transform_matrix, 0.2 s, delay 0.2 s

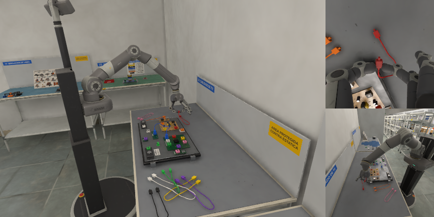R 713 -89 74, 9 -8 -99, 74 -67 12, 11, tips 0 -20 157, 30 97 176, 0 14 160, -30 95 177. Base. Camera -148 -1444 739, 43 83 -36, 87 -48 -6
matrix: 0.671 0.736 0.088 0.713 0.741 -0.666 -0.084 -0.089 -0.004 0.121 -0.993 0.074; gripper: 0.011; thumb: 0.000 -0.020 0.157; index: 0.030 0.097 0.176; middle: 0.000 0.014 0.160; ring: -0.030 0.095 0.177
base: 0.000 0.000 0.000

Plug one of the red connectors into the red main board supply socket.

matrix: 0.884 0.464 0.058 0.705 0.467 -0.876 -0.122 -0.091 -0.006 0.135 -0.991 0.048; gripper: 0.000; thumb: 0.000 -0.015 0.155; middle: 0.000 0.006 0.156; ring: -0.030 0.094 0.177
